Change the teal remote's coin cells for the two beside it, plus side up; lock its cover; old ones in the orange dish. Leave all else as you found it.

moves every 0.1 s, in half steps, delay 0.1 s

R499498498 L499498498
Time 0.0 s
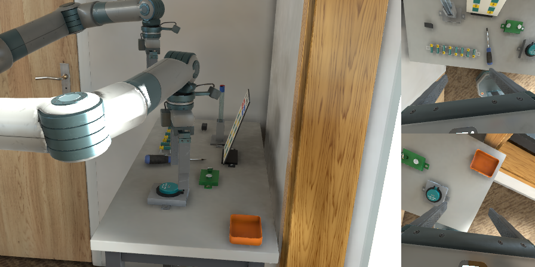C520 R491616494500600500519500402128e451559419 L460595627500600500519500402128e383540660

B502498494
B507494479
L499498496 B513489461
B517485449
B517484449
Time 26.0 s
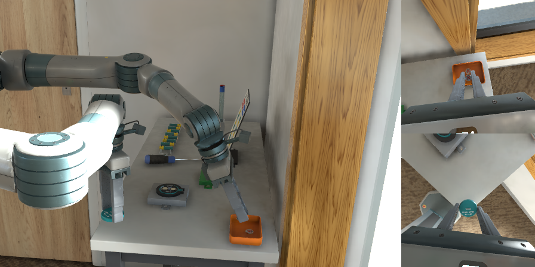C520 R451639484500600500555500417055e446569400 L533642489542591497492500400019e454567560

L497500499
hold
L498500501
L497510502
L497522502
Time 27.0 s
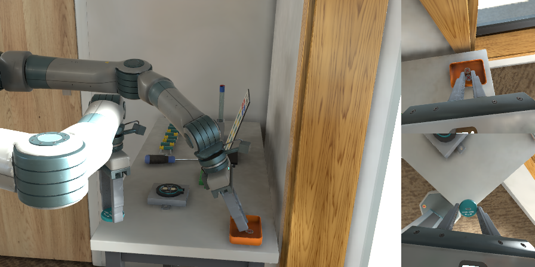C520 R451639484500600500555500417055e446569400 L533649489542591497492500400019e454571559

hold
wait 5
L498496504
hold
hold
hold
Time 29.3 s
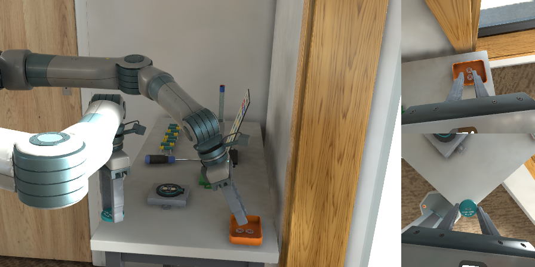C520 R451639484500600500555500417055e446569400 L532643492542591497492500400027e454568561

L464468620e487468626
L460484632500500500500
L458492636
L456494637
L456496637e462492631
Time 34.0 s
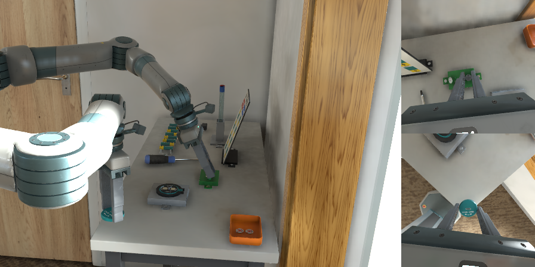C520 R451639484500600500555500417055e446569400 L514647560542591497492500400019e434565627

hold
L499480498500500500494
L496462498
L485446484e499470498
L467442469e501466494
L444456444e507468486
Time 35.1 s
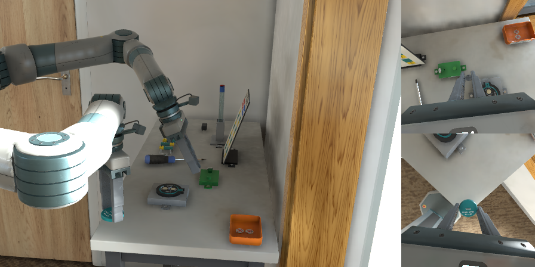C520 R451639484500600500555500417055e446569400 L500638546542591497492500400019e436559623

L432516433
L455528458e518514473
L477526479
hold
hold
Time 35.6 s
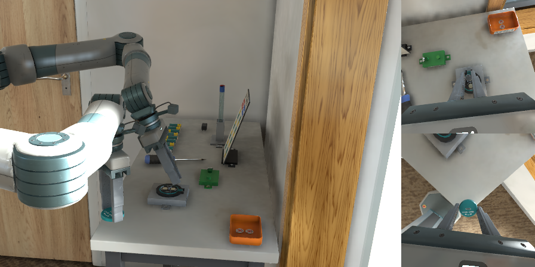C520 R451639484500600500555500417055e446569400 L488641534542591497492500400019e441560617

hold
hold
L498506501
L496514501
L496518501
L496516501
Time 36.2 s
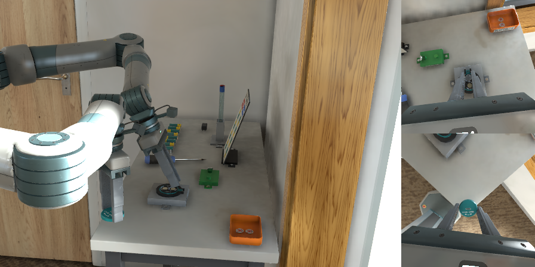C520 R451639484500600500555500417055e446569400 L487643534542591497492500400019e441561616

hold
hold
L498502501
hold
hold
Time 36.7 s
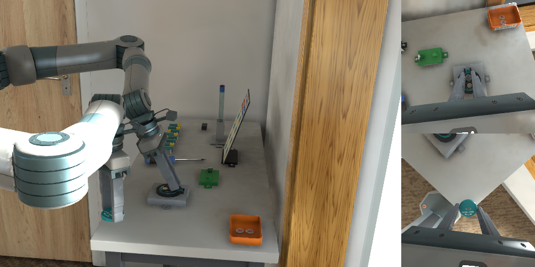C520 R451639484500600500555500417055e446569400 L487645534542591497492500400019e441562616

hold
L497498499500500500510
L497498499500500500507
hold
hold
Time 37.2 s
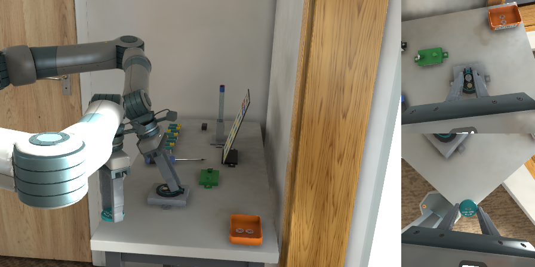C520 R451639484500600500555500417055e446569400 L487645534542591497492500400026e441563616

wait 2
L498476501500500500504
L501456504500498500500
L506450513497488502500
L509458521493478507500
L515474531486466512500
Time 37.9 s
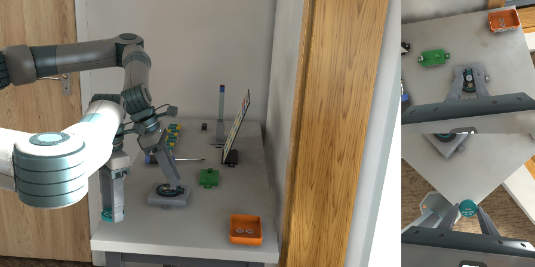C520 R451639484500600500555500417055e446569400 L487641535542591497494500400030e440560617

L518486538484460515500e489498517
L519494543482454517500
L520498544482454517500
L520498544482452517500
L520500544482452517500
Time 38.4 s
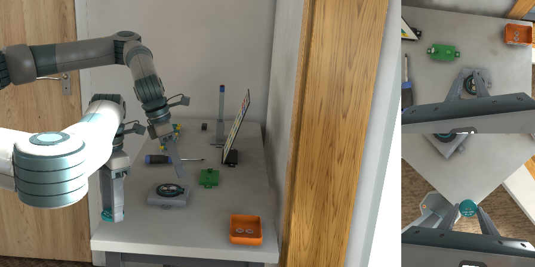C520 R451639484500600500555500417055e446569400 L491638541533594498520491402030e438559621

L523498545482452517500
L523498545482454517500
L521500543483454518500
L521498543483452518500e492510513
L521498543482452517500e492508513
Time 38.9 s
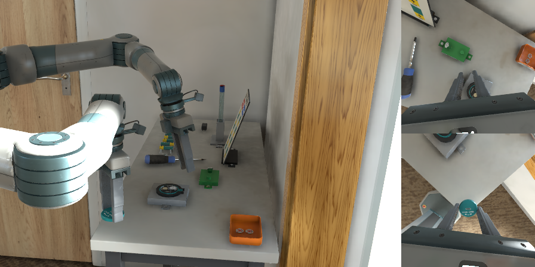C520 R451639484500600500555500417055e446569400 L496638550523597495551484415030e436562625

L521498543484452515500
L523498542484454515500
L523498542482454517500
L523498542482452517500
L523498542482452517500
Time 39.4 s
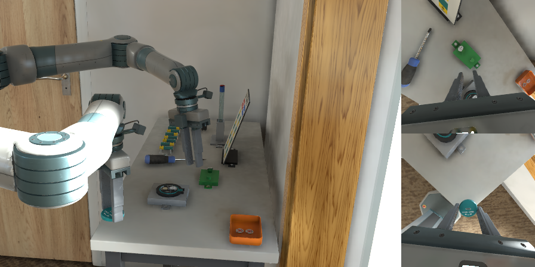C520 R451639484500600500555500417055e446569400 L501638558513599490576483437030e434564628

L522498541482452517500
L522496541482454517500
L522496541482454517500
L522496541483454518500
L524496539485452517500e501508497
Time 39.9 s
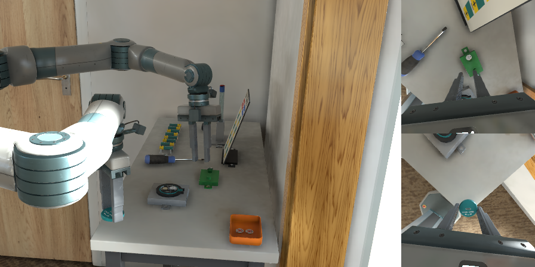C520 R451639484500600500555500417055e446569400 L506638566506598481593488467030e433567630

Re500496500 L524496539484452515500e503508498
L523500538484454515500e502512499
L519506533484456515500e502516499
L514524524488468510500
L509538518
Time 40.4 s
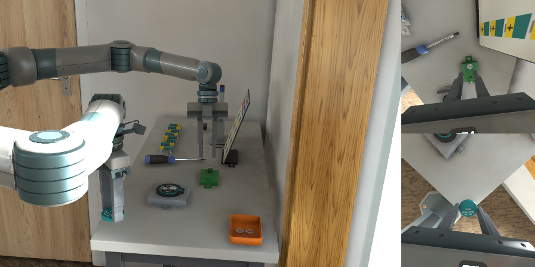C520 R451639484500600500555500417055e446568400 L511638574502596472600497498030e432568630

L506534508
hold
hold
L497500499
hold
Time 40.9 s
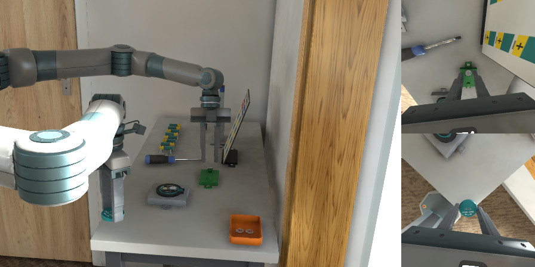C520 R451639484500600500555500417055e446568400 L512643576502595469600500506030e432572630

hold
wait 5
L499512498
L501524497
L499532496
L501530497
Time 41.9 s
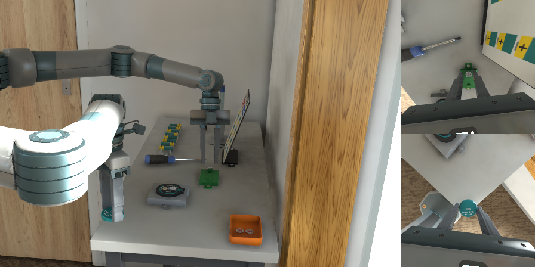C520 R451639484500600500555500417055e446568400 L512646576502595469600500506030e432573630

L499518498
hold
hold
hold
L497498499500500500494
hold
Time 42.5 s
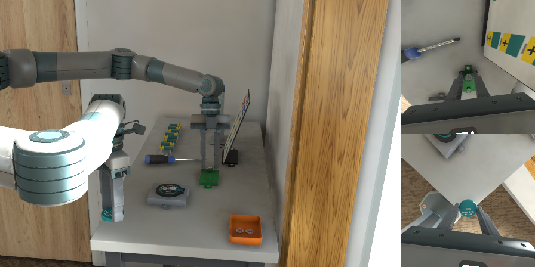C520 R451639484500600500555500417055e446568400 L513649576502595469600500506030e433575630

L497498499500500500494
hold
L497498499500500500494
hold
hold
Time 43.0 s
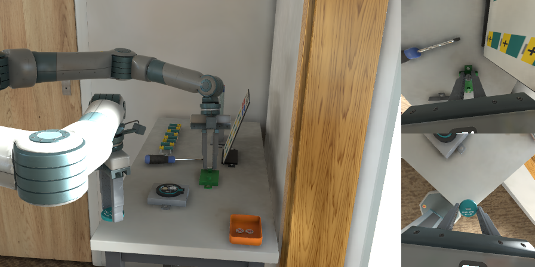C520 R451639484500600500555500417055e446568400 L513649576502595469600500506019e432575630

hold
L499478498
L498460497
L494444492503504498500
L487442487505510497500
L481452479509522492500e503470498
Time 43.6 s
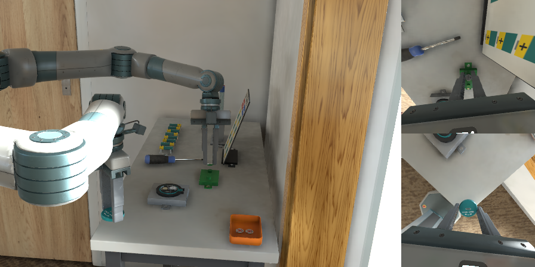C520 R451639484500600500555500417055e446568400 L512644576502595469600500505019e432573630

L474468472512532490500e502474496
L472482465514540486500e502480496
L470492462516544485500e504486495
L469494460516546485500e506488491
L468494459516546485500e506484491
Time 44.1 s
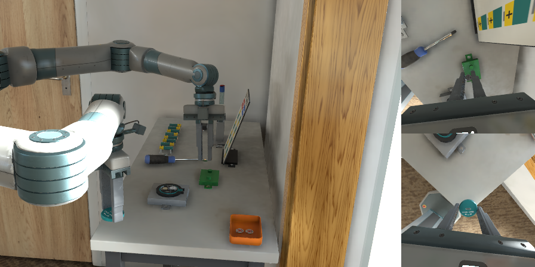C520 R451639484500600500555500417055e446568400 L508639571504597477598492483019e432568631

L466496460516546485500e508488490
L466496460516544485500
L468496459516544485500
L468496459516544485500
L468496459518546483500
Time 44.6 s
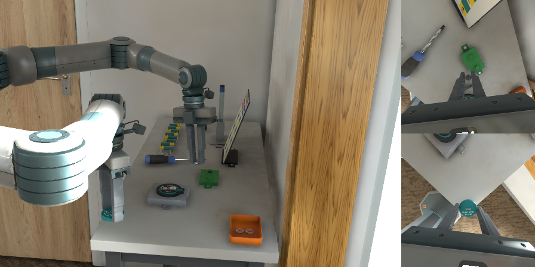C520 R451639484500600500555500417055e446568400 L502639563509599486587485453019e432565630

L468496459518546483500
L467496457518546483500
L469494456516546485500
L470494458516546485500
L470494458515546483500e511486483
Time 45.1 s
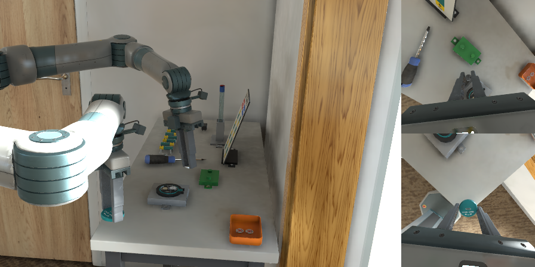C520 R451639484500600500555500417055e446568400 L496638555517598493567483427019e434563628

L470494458515544483500
L470494458515544483500
L470496458516544485500
L470496458518546483500
L469496456518546483500
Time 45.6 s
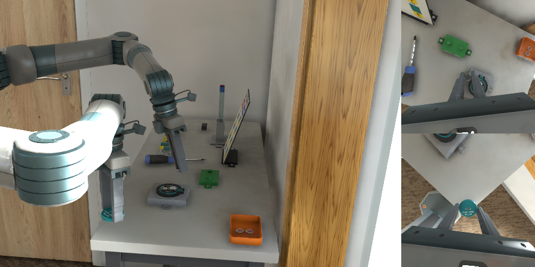C520 R451639484500600500555500417055e446568400 L490638547527596497540486409019e435560625

L469494456518546483500
L469494456516544485500
L470494455516544485500e515488476
L472498458516544485500e516488473
L476502463516542485500
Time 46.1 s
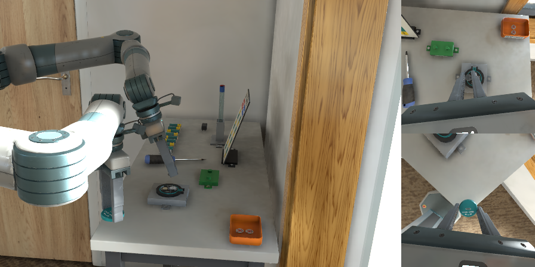C520 R451639484500600500555500417055e446568400 L485637539537593498510494401019e438559621

L481518472511532488500
L485532481
L491530489
hold
hold
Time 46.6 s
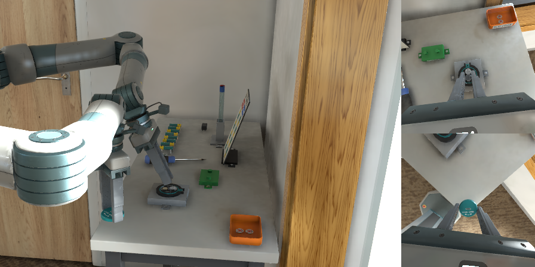C520 R451639484500600500555500417055e446568400 L482641534542591497492500400019e440560618

hold
L497500499
hold
hold
L497506499
L496514501
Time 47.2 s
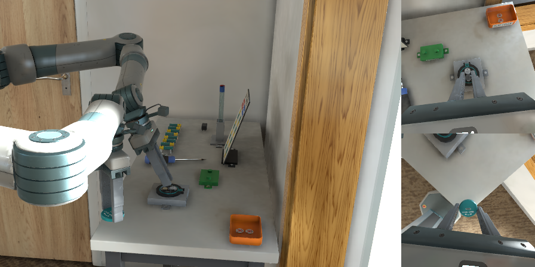C520 R451639484500600500555500417055e446568400 L482642534542591497492500400019e440560618

L496518501
L496516501
L496510501
hold
hold
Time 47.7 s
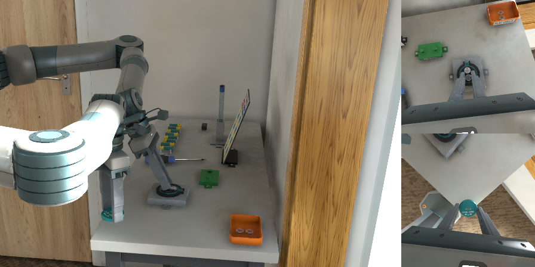C520 R451639484500600500555500417055e446568400 L481645534542591497492500400019e440563618

hold
L497498499500500500510
L497498499500500500507
hold
hold
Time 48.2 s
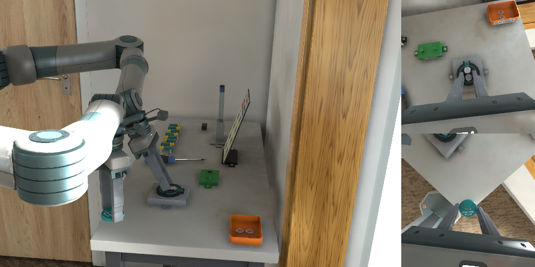C520 R451639484500600500555500417055e446568400 L481645534542591497492500400026e440563618

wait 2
L500476500
R499498503 L501454504502500499534
R508496519 L504436528e480458525
R522494541 L507434558e461458554
R540492572 L515446595e442470579
R556488600 L519462624e425482597
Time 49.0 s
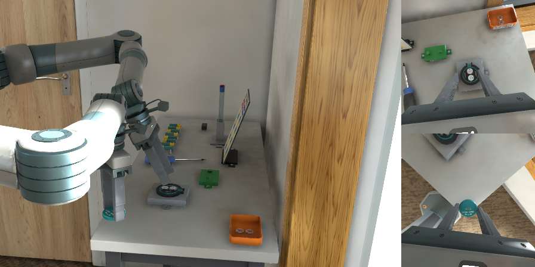C520 R452639486500600500556500417055e447568402 L482638537542591497492501400060e438558621

R567486616 L523476643e414494605
R571486626 L524480649e406498605
R574486626 L524480652e405502596
R574486626 L523480650
R574484626 L523480650
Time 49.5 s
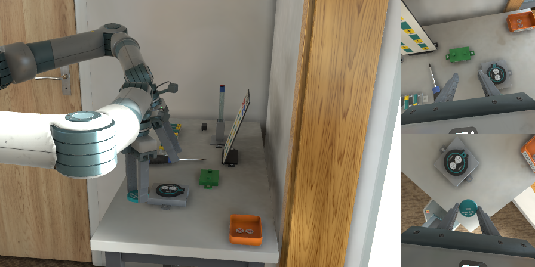C520 R465637507499600499555500417055e454567423 L487632563542591497492500400060e422555640

R573486625 L524482645
R565500613 L519484624
R555516593 L515488595
R535530561 L508490559
R520536530
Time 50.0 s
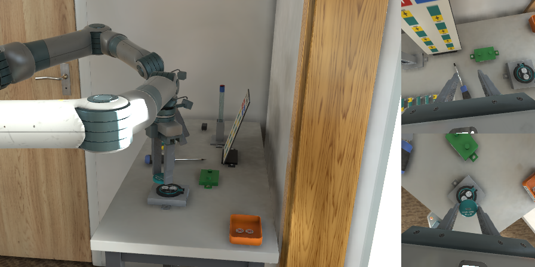C520 R479636530499600499555500417055e456567448 L492629590542591496492500400060e406558654

R508528509
hold
hold
L497498499
Le502494499
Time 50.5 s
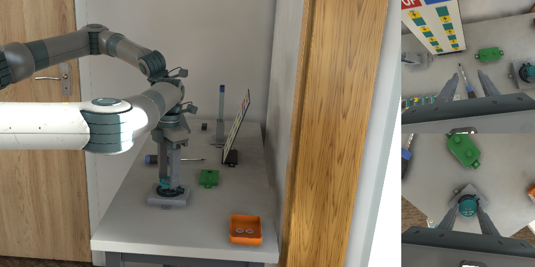C520 R482641534500600500555500417055e456570453 L493629593542591497492500400060e404558655

hold
hold
hold
hold
hold
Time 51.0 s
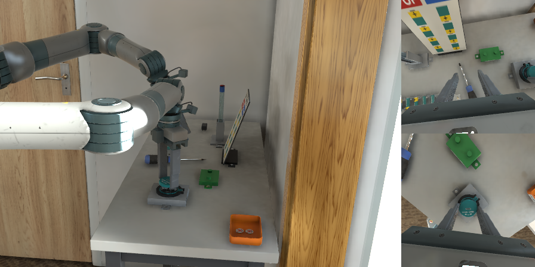C520 R482641534500600500555500417055e456570453 L493629594542591497492500400060e404557655

hold
hold
R498498497
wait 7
R499522498
R499542498
hold
R500518500
hold
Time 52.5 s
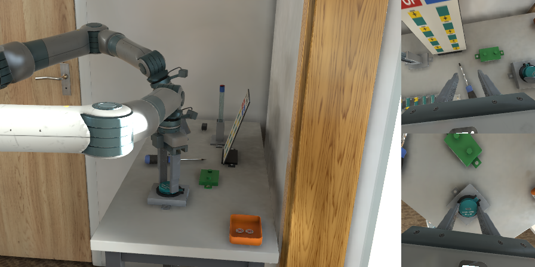C520 R482646534500600500555500417056e456573453 L493629594542591497492500400060e404557655

hold
hold
R499498498502508499500
R499498498502518499500
R499498498502534499500
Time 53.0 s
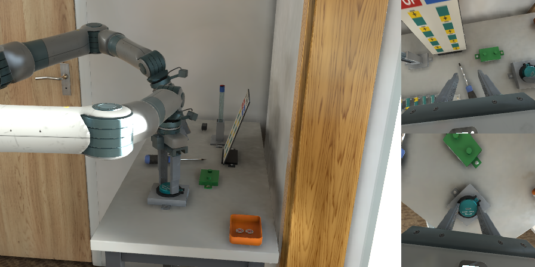C520 R482646534500600500554500416055e456573453 L493629594542591497492500400060e404557655

R499498498500548500500
R498498497500564500500
R498498497500574500500
R498498497500576500500
R499498498502572499500
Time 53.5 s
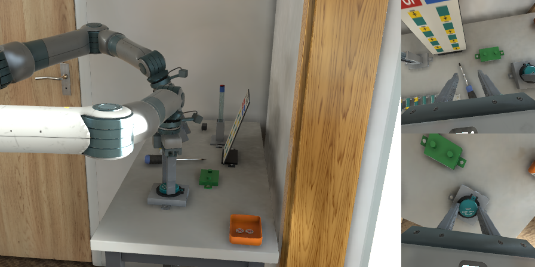C520 R482646534500600500520500402055e456573453 L493629594542591497492500400060e404557655

R499498498500560500500
R499498498500548500500
R498498497500534500500
R498498497500524500500
R498498497500516500500
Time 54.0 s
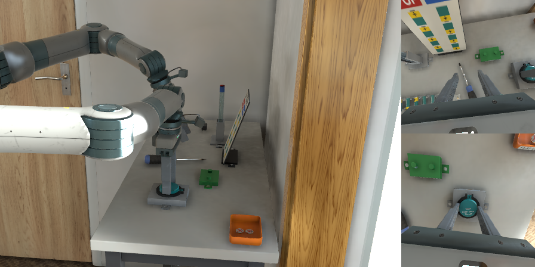C520 R482646534500600500485500401055e456573453 L493629594542591497492500400060e404557655

R498498497500512500500
R498498497500510500500
R498498497499510498500
R498498497499510498500
R498498497499510498500
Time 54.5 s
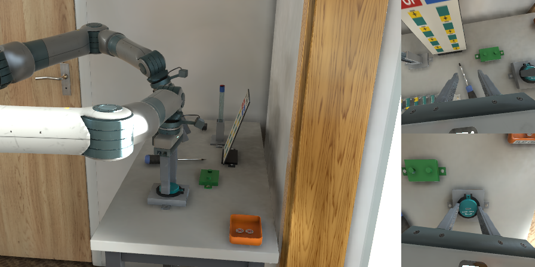C520 R482646534500600500477500403055e456573453 L493629594542591497492500400060e404557655

R499498496500510500500
R498498494500510500500
R498498497500500500500
hold
hold
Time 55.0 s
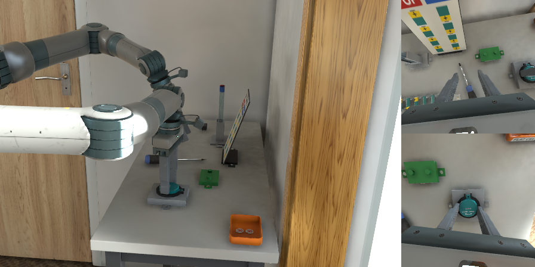C520 R482646534500600501475501403055e456573453 L493629594542591497492500400060e404557655

hold
hold
R498498497500500500521
hold
hold
hold
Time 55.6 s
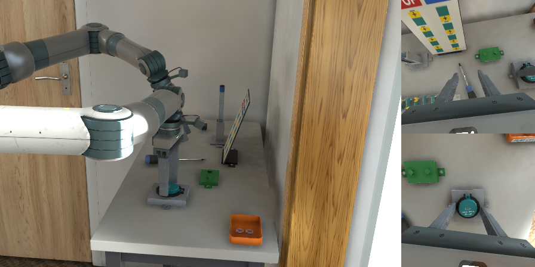C520 R482646534500600500475500403076e456573453 L493629593542591497492500400060e404557655

hold
R497484499
R499460498
R492430491
R480404480
R461390463
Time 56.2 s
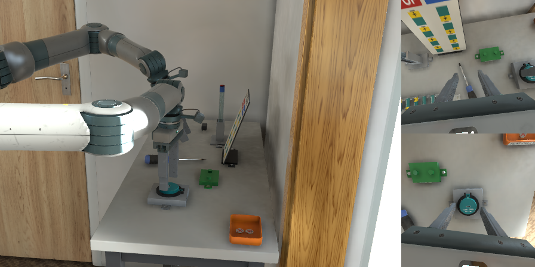C520 R482640534500600500475500403076e456571452 L493629594542591497492500400060e404557655

R444386448
R440398441
R444416448
R457442461
hold
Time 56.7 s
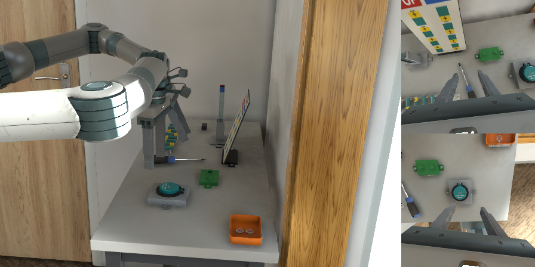C520 R472621525501600501475501403076e456559442 L492629593542591497492500400060e404557655

hold
hold
hold
hold
hold
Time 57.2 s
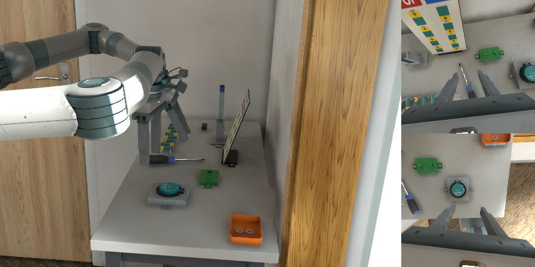C520 R470618524500600500475500403076e455557440 L493629594542591497492500400060e404557655

hold
hold
hold
hold
hold
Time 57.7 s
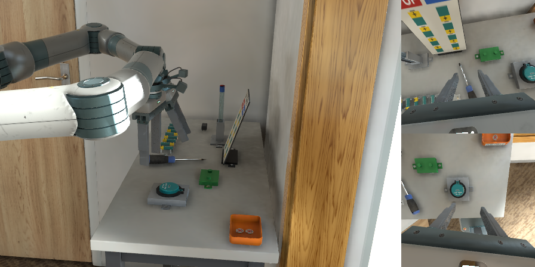C520 R470618524500600500475500403076e455557440 L493629594542591497492500400060e404557655

done
